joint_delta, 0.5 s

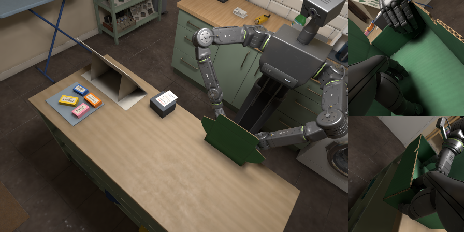R joints 94 43 -141 114 40 -9 22, 404 -126 873, 13 -2 -99, 17 99 0, 15, tips 13 34 103, 17 60 104, 3 63 104, -11 64 102, -24 64 92. L joints 93 18 -143 92 -18 2 103, 472 31 854, 5 0 -100, -22 98 -1, 58, tips 12 -2 104, 17 -72 105, 3 -74 105, -11 -75 102, -24 -77 91. Torso joints 807. Base. Camera 1210 35 1918, -51 -30 -81, -63 77 12

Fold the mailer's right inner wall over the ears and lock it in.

R486491512489499498503509t500495500i500506500m500505500r500505500l500506500 L490495498487499502499499t500498500i500499501m500499500r500500500l500500500 T499 B500500500
